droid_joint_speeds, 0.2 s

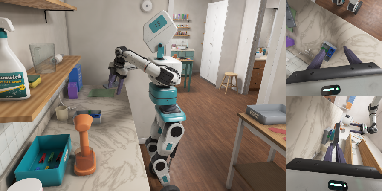R joints 29 78 -40 112 -23 42 -10, 450 -167 168, 31 93 -18, -17 24 96, 13. L joints 122 62 -94 105 114 -92 81, 444 256 249, 17 -24 -95, -54 78 -30, 80. Torso joints 382. Base. Camera 511 1524 666, -19 -92 -34, -98 19 2

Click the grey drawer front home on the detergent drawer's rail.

[0.00, 0.00, 0.00, 0.01, 0.00, -0.01, 0.01, 1.00, -0.01, 0.08, 0.01, -0.03, -0.01, -0.05, -0.09, 0.38, 0.000, 0.000, 0.000, 0.00]
